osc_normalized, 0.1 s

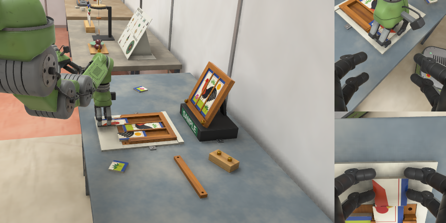R 533 185 813, 0 0 -100, 46 89 0, 37, tips 18 -26 131, 18 26 131, -18 31 132, -18 -31 132. L 493 337 945, 18 -69 -70, -97 -26 0, 70, tips 18 43 145, 18 -43 145, -18 -43 145, -18 42 146. Base. Camera -195 -890 1510, 64 63 -44, 72 -69 7

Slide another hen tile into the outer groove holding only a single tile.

[0.031, -0.014, -0.001, 0.000, 0.000, 0.000, 0.40, 0.000, 0.000, 0.000, 0.000, 0.000, 0.000, 0.000, -0.006, -0.007, 0.000, 0.000, 0.000, 0.000, 0.000, 0.000, 0.000, 0.000, 0.000, -0.10, 0.000, 0.000, 0.000, 0.000, 0.000, 0.000, 0.000, 0.000, 0.000, 0.000, 0.000, 0.000, 0.000, 0.000, 0.000]
